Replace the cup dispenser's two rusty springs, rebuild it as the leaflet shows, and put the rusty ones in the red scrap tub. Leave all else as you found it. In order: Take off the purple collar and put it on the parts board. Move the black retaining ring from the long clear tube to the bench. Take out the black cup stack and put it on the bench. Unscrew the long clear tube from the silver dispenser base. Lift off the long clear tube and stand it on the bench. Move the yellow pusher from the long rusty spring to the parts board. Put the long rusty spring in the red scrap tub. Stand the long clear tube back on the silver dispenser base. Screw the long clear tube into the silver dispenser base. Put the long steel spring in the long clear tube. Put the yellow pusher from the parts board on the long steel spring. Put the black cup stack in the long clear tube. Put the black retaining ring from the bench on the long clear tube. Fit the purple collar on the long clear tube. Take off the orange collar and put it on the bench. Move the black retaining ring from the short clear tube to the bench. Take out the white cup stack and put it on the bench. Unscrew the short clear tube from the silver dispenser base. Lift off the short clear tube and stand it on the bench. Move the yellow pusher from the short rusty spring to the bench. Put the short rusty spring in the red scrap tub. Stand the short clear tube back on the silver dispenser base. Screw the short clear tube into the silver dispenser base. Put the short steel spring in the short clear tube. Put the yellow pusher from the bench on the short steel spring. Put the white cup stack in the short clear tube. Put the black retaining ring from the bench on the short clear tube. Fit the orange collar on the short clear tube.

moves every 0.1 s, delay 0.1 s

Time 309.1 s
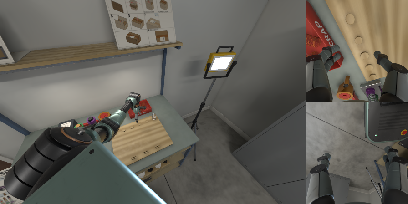C544 R556765192511599509421504562126t500425646i512574647m488574647e535630172 L463684394500600500498500400083t500551645i512450646m488451647e439614319 E535543

B544485474
B534488480
B522493487
B509497494
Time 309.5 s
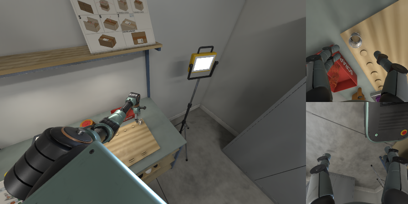C544 R555765192511599509421504562126t500425646i512574647m488574647e534630172 L462684394500600500498500400083t500551645i512450646m488451647e438614319 E535543

hold
hold
hold
hold
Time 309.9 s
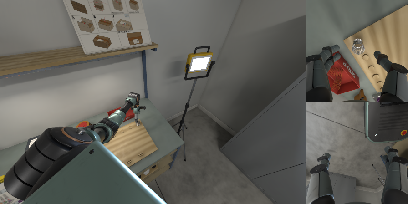C544 R556765192512599509421504562126t500425646i512574647m488574647e535630173 L463684395500600500498500400083t500551645i512450646m488451647e439615319 E535543

hold
hold
hold
hold
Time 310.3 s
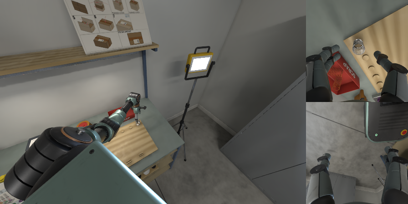C544 R556765193511599509421504562126t500425646i512574647m488574647e534630173 L463684395500600500498500400083t500551645i512450646m488451647e439614319 E535543

hold
hold
L499505498t500490500i500508500m500508500
L498511496t500486500i500512500m500512500
